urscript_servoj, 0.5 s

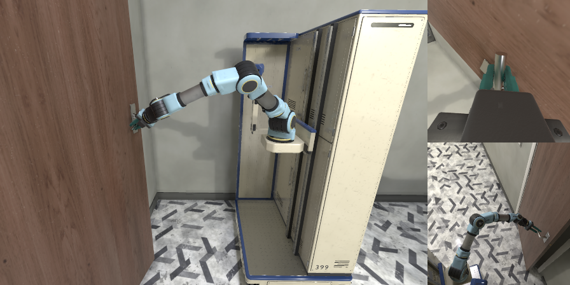R joints 39 53 -50 82 -38 30 -30, 262 -871 986, -56 -70 -45, 22 -64 73, 16. Torso joints 577. Camera 1278 -485 1259, -94 0 -33, -1 100 1
servoj([0.6786, 0.9192, -0.8669, 1.4327, -0.6638, 0.5176, -0.5217])
rq_move(205)
set_torso([0.577])

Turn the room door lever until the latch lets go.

servoj([0.4631, 0.7548, -0.9382, 1.6361, -0.5358, 0.5679, -0.3300])
rq_move(255)
